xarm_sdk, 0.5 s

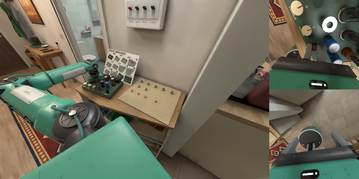R 551 -186 250, 0 0 -100, 0 -100 0, 110. L 236 733 79, 0 0 -100, 100 -6 0, 16. Base. Head 52 40. Camera 105 69 565, 47 60 -64, 79 -62 0
right.set_servo_cartesian([550.7, -186.2, 250.1, 179.9, 0.1, 0.0])
right.set_gripper_position(850)
left.set_servo_cartesian([235.7, 733.2, 78.9, 179.8, -0.1, 86.6])
left.set_gripper_position(126)
base.move(0.0, 0.0, 0.0)
head.move(51.9, 39.9)

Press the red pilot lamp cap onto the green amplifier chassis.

right.set_servo_cartesian([550.8, -186.2, 250.0, 179.9, 0.1, 0.0])
left.set_servo_cartesian([236.2, 733.2, 62.2, 179.8, -0.1, 86.6])
left.set_gripper_position(0)
base.move(0.1, 0.0, 0.0)
